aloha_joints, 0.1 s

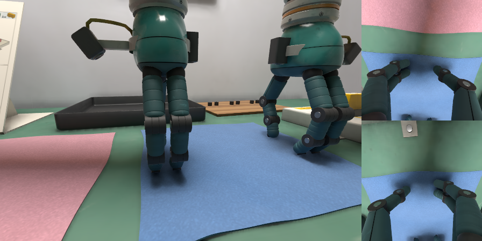R joints 132 92 -100 138 -82 75 73, 373 -240 17, 0 0 -100, -100 5 1, 47, tips 0 -32 145, 12 32 146, -12 32 146. L joints 121 34 -74 111 -86 90 102, 377 -49 17, -1 0 -100, 100 -3 -1, 47, tips 0 32 145, 12 -32 146, -12 -32 146. Torso joints 330. Base. Head -14 14. Camera 179 -23 101, 94 -24 -25, -25 -97 0
[2.106, 0.589, -1.296, 1.940, -1.508, 1.575, 1.778, 0.37, 0.000, 0.032, 0.145, 0.012, -0.032, 0.146, -0.012, -0.032, 0.146, 2.300, 1.614, -1.747, 2.413, -1.425, 1.303, 1.278, 0.37, 0.000, -0.032, 0.145, 0.012, 0.032, 0.146, -0.012, 0.032, 0.146, 0.330, 0.000, 0.000, 0.000, -0.248, 0.251]

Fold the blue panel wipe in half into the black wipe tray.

[2.104, 0.589, -1.300, 1.942, -1.518, 1.572, 1.780, 0.23, 0.000, 0.028, 0.145, 0.012, -0.029, 0.146, -0.012, -0.028, 0.146, 2.295, 1.614, -1.750, 2.414, -1.436, 1.296, 1.281, 0.22, 0.000, -0.027, 0.145, 0.012, 0.027, 0.146, -0.012, 0.028, 0.146, 0.330, 0.000, 0.000, 0.000, -0.248, 0.251]
